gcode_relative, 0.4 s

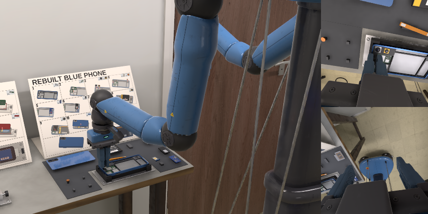R 634 -67 256, 0 0 -100, 0 -100 0, 94. L 399 375 51, 0 0 -100, 17 -99 0, 7. Base. Camera -828 669 764, 86 -35 -37, -36 -93 3

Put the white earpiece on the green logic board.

T2 G91 G1 X0.6 Y0.8 Z-6.3 A0.0 B0.0 C0.5 S7.0
